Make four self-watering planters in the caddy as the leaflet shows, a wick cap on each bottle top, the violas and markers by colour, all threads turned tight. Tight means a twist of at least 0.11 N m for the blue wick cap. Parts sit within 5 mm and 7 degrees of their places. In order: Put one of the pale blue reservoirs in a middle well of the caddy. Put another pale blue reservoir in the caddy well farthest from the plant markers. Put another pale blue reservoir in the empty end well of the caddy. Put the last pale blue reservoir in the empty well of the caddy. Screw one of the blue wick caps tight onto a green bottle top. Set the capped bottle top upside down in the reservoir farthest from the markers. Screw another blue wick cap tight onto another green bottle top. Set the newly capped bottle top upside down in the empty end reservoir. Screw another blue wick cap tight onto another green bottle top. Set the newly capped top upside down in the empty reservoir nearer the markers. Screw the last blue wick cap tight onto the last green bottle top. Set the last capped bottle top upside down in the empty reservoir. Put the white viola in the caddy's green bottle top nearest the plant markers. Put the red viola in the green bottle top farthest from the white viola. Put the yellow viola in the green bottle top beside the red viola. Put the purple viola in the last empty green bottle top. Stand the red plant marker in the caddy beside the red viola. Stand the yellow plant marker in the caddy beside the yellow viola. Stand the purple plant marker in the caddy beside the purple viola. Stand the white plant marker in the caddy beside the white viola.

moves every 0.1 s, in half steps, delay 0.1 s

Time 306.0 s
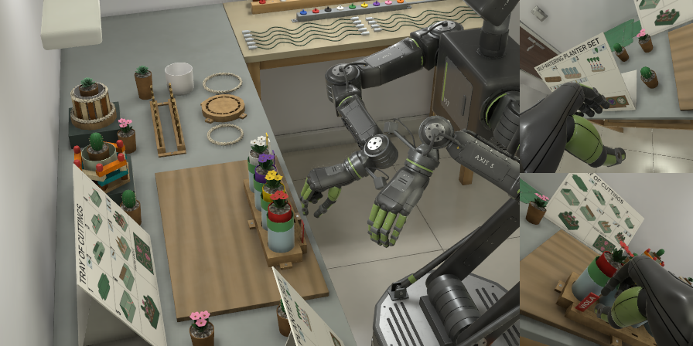C537 R518794611465593493408464486005t515532625i516561625m507543574r490540566l479539560e541754694 L555763555500600500575500566066t515494625i521413626m504412626r488412622l473411609e639738539

R483492597502496492500e471452586
R477498602502498492500e475446593
R475498603502500492500e483466597
R475500603502500492500e492490601 Le502502500
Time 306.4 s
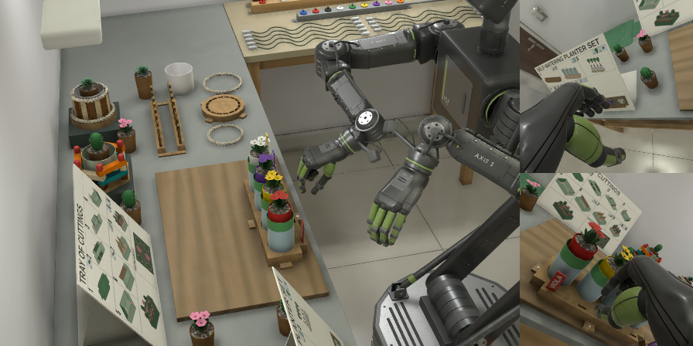C537 R516792631470595493407469481005t515532625i516561625m507543574r490540566l479539560e535745714 L554763555500600500575500566066t515494625i521413626m504412626r488412622l473411609e639738539

R475494601501500494500e500494603
R475498603501500494500
R474502605502500492500
R475498603502500492500
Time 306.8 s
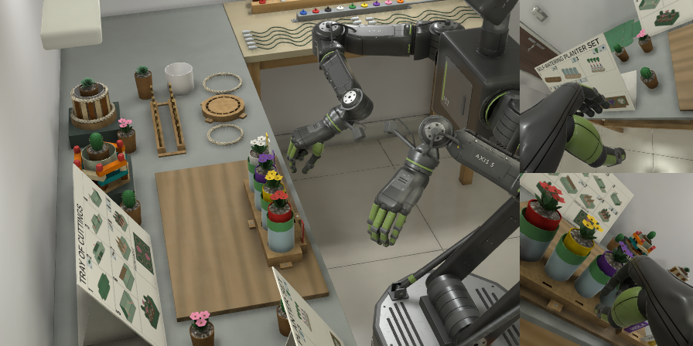C537 R510792653475597494405474481005t515532625i516561625m507543574r490540566l479539560e535743737 L555763555500600500575500566066t515494625i521413626m504412626r488412622l473411609e639738539

R475498601501500494500
R475498601501500494500
R473498603501502494500
R475498603501502494500
